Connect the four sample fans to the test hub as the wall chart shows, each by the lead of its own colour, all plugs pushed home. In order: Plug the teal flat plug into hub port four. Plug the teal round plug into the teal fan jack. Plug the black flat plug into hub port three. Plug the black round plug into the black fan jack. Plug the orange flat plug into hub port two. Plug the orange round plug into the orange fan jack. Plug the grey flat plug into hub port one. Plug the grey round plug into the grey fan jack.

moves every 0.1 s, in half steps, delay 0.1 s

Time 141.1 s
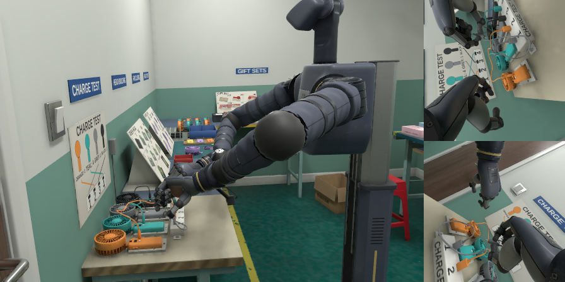C512 R460599519427567486465446424000t518536606i519554609m507546562r490544555l478543550e518554620 L459597475430553452556500417017t517476606i517431608m507456574r490460566l479461559e530532411

R438502550548494519500t501511494i502489493m500499501l500499501e475438501 L465508567499516502500
R438504550546494520500t501511494e478444496 L466508566499516502500
R437504547546494520500i499490493r500500501 L466508566498514504500
R440508544545494518500t502510495i502490494l501500500 L467508564498514504500
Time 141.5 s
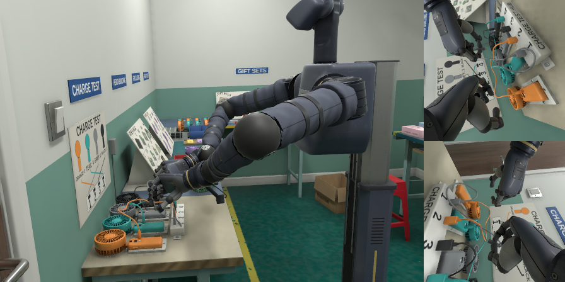C512 R446600531418557505475472407000t517536606i519554609m507545562r490544555l477542551e513542620 L451599490424551460547500412017t517476606i517431608m507456574r490460566l479461559e521534421

R447510541540494518500t502511494i502489493 L469506558498514504500
R462518533531496513500 L478504545499510502500e477502533
R477524520519498507500t502511494i497490493 L488504530499506502500e484498523
R489522508509500504500 L493500514
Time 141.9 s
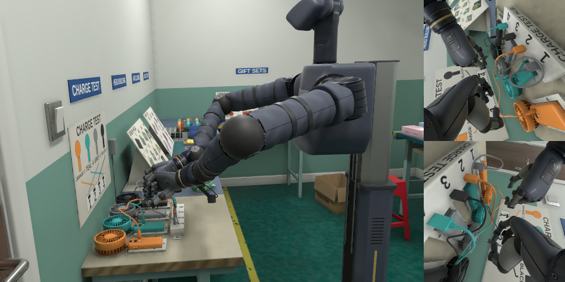C512 R436603539412546515480493402000t517536606i520554609m507545562r490544556l478542551e511539617 L446600500420549465540500408017t517476606i517431608m507456574r490460566l479461559e516535428

R499518502i501490494
R500508500500500500500
R501502498
hold
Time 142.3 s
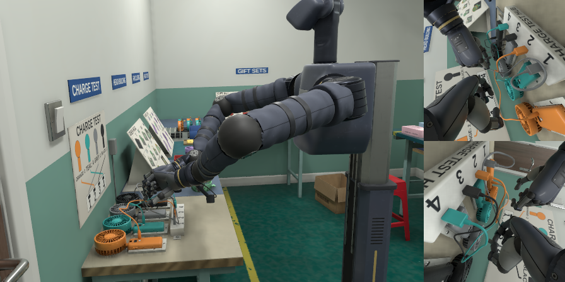C512 R436606539412545515480494402000t518536607i519554609m507545562r490544556l478542551e511540616 L445600501420549465540500408017t517476606i517431608m507456574r490460566l479461559e515535429

hold
R500510500
R499522502
R499532502
